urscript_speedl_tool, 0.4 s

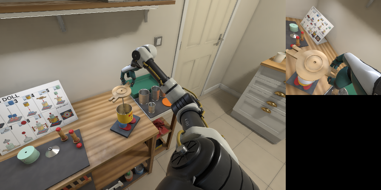R -82 428 617, -4 99 -10, -89 1 46, 28, tips 15 25 124, 24 68 125, 7 68 125, -10 43 56, -22 42 51. Base. Head -51 39. Camera 1510, 0 64 77, 100 -1 0

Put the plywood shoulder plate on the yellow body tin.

speedl(in_tool([-0.004, -0.001, 0.026, 0.00, 0.00, -0.02]), a=5)
rq_move(219)
set_thumb([0.000, 0.000, 0.000])
set_index([0.000, 0.000, 0.000])
set_middle([0.000, 0.000, 0.000])
set_ring([0.000, 0.000, 0.000])
set_little([0.000, 0.000, 0.000])
set_base([0.000, 0.000, 0.000])
set_head([0.00, 0.00])
